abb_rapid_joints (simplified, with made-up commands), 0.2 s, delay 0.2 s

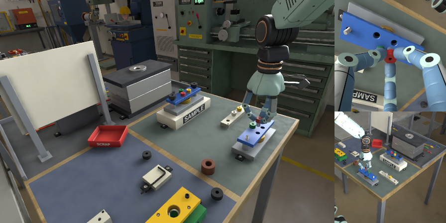R joints 28 3 119 6 49 -125, 323 -174 960, 0 0 -100, -6 100 0, 14, tips 0 -15 146, 13 7 146, -14 8 146. Torso joints 208. Base. Camera 69 341 1303, 71 -49 -51, -60 -80 -8
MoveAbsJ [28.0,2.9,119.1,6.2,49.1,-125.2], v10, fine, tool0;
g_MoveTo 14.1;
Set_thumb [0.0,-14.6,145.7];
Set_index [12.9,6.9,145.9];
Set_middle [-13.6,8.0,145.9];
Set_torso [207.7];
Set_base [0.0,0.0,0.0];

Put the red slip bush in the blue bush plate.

MoveAbsJ [27.5,3.4,121.4,6.5,46.6,-125.0], v50, fine, tool0;
g_MoveTo 0.0;
Set_thumb [0.0,-7.3,141.8];
Set_index [1.8,0.9,139.7];
Set_middle [-2.1,2.5,139.9];
